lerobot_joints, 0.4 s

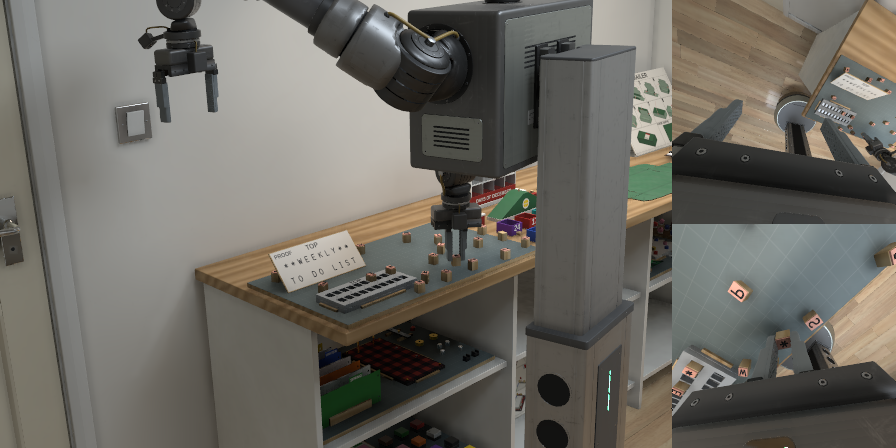R joints 67 42 -116 121 -61 -36 29, 315 -275 56, 1 0 -100, -72 -70 0, 19. L joints 130 27 -127 89 -75 35 145, 563 289 472, 0 0 -100, 0 -100 0, 110. Torso joints 883. Base. Camera -715 1408 750, 61 -74 -30, -78 -63 -4
{"right_j1.pos": 66.5, "right_j2.pos": 42.2, "right_j3.pos": -115.9, "right_j4.pos": 121.3, "right_j5.pos": -60.8, "right_j6.pos": -36.2, "right_j7.pos": 29.4, "right_grip.pos": 17, "left_j1.pos": 129.8, "left_j2.pos": 27.4, "left_j3.pos": -126.9, "left_j4.pos": 89.1, "left_j5.pos": -74.7, "left_j6.pos": 35.0, "left_j7.pos": 145.0, "left_grip.pos": 100, "t1.pos": 883.2, "forward.pos": 0.0, "left.pos": 0.0, "turn_left.pos": 0.0}

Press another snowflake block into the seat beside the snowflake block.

{"right_j1.pos": 71.4, "right_j2.pos": 33.1, "right_j3.pos": -112.9, "right_j4.pos": 119.7, "right_j5.pos": -67.9, "right_j6.pos": -29.9, "right_j7.pos": 58.6, "right_grip.pos": 9, "left_j1.pos": 129.8, "left_j2.pos": 27.3, "left_j3.pos": -127.0, "left_j4.pos": 88.8, "left_j5.pos": -74.7, "left_j6.pos": 35.1, "left_j7.pos": 144.7, "left_grip.pos": 100, "t1.pos": 882.7, "forward.pos": 0.0, "left.pos": 0.0, "turn_left.pos": 0.0}
